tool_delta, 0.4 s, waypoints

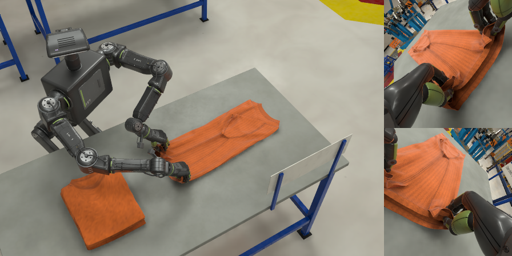R -76 1678 1105, 2 100 1, 85 -3 53, 0, tips 17 45 121, 22 59 126, 4 57 124, -12 54 122, -28 55 109. L -174 1681 1266, 2 100 0, -99 2 -16, 0, tips 17 -45 122, 20 -60 126, 4 -58 124, -13 -55 122, -27 -57 109. Base. Camera 1721, -1 77 64, 100 1 0

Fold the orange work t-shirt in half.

R499512469502500501501t501512495i499488496m500497499r500501500l500501500 L495490471498500496500t501487494i500513495m500504498r500501500l500499500 B500500500
